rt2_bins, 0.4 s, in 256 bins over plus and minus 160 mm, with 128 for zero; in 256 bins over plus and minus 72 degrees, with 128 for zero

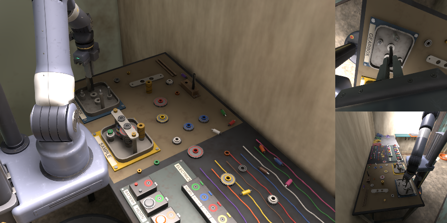R 294 368 134, 0 0 -100, 82 57 0, 11. Base. Camera -48 -752 939, 40 63 -67, 85 -53 1

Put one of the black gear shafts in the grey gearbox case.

0 128 128 127 128 128 128 255 128 128 128
